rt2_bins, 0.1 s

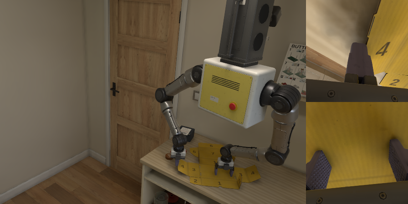R 191 76 15, 0 0 -100, 71 -71 0, 89. L -16 309 48, -1 1 -100, 70 -71 -1, 0. Base. Camera -1137 -660 1076, 62 69 -38, 76 -65 6

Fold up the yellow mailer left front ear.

0 128 128 128 128 128 128 12 133 123 135 128 128 128 254 128 128 128
